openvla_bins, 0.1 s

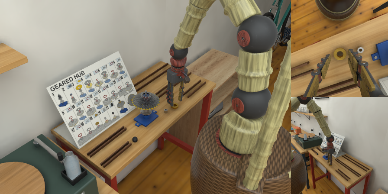R 151 11 1426, 1 80 60, -87 30 -39, 48. Base. Camera 919, -1 -80 -60

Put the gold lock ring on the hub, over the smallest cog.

128 133 131 128 128 128 93 128 128 128
